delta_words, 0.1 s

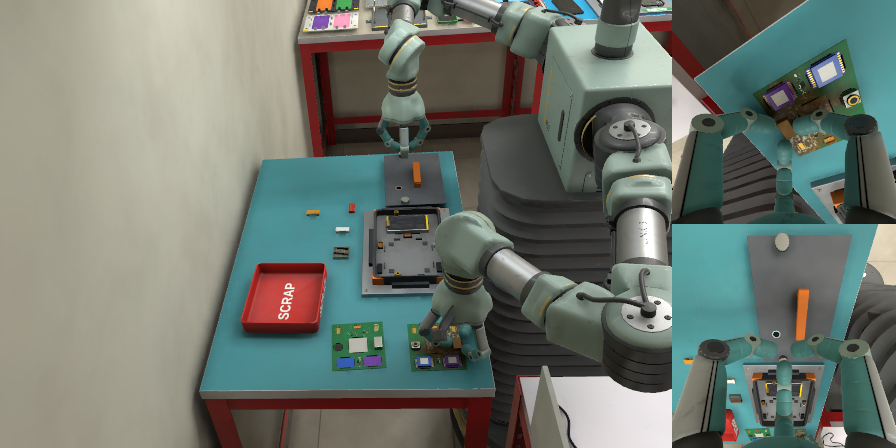R 90 730 1173, 0 100 0, 84 0 -55, 17, tips 0 -16 133, 14 9 133, -14 9 132. L 139 822 688, 0 100 0, -100 0 2, 23, tips 0 19 130, 17 -9 131, -17 -9 131. Base. Camera 825, -5 62 78, 100 9 0

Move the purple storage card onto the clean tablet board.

R right 0 tipaway 0 close 1t500500500i501500500m500500500 L right 0 open 5t500502502i501499501m498499501 B500500500
